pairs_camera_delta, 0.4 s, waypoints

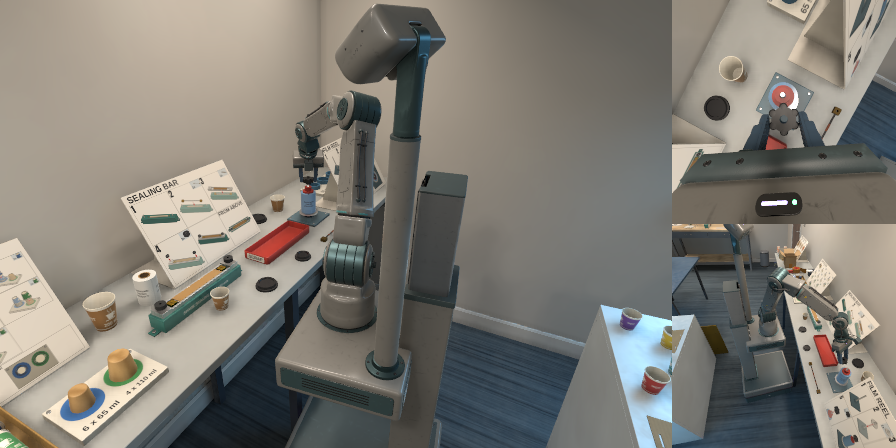R -106 -175 1500, -5 64 76, 99 -4 10, 41. Base. Camera 694, 1 -90 -44

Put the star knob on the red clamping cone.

position x=-4 y=-10 z=+27 rotation rx=-0.7 ry=+0.0 rz=+0.0 grip=-10 | base forward=+0 left=+0 turn_left=+0.0
